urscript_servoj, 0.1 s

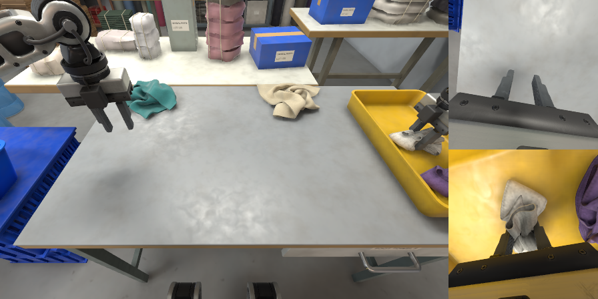R joints 78 55 -84 41 -91 82 -104, 503 -547 761, 0 0 -100, -100 0 0, 35. L joints 83 51 -76 100 -93 100 -121, 456 244 862, 0 0 -100, 19 -98 0, 36. Torso joints 289. Base. Head 0 49. Camera 118 0 1160, 66 0 -75, 0 -100 0
servoj([1.3683, 0.9673, -1.4717, 0.7185, -1.5950, 1.4395, -1.8205]) # right
rq_move(175) # right
servoj([1.4553, 0.8907, -1.3254, 1.7410, -1.6164, 1.7384, -2.1081]) # left
rq_move(171) # left
set_torso([0.289])
set_base([0.000, 0.000, 0.0000])
set_head([0.0001, 0.8499])

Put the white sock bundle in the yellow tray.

servoj([1.3762, 0.9680, -1.4712, 0.7205, -1.5973, 1.4473, -1.8134]) # right
rq_move(116) # right
set_base([0.000, 0.000, 0.0001])
set_head([-0.0012, 0.8528])
